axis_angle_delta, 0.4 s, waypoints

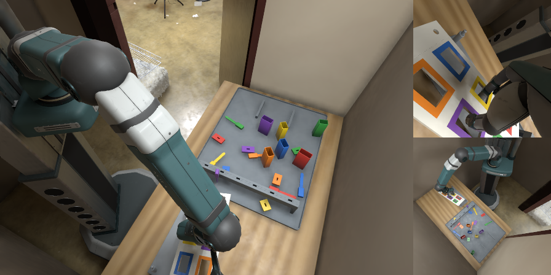R 400 -390 108, 32 8 -94, -87 42 -26, 16, tips 15 26 124, 16 68 125, 7 45 63. Base. Camera 389 -562 828, 9 58 -81, 99 -15 0

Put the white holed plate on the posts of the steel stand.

position: -3.3 2.5 -1.6; rotation: 0.30 0.74 -0.60 16.3; gripper: 0.0; thumb: 0.1 1.1 -0.3; index: 0.1 -1.2 -0.3; middle: 0.0 0.0 0.0
base: 0.0 0.0 0.0
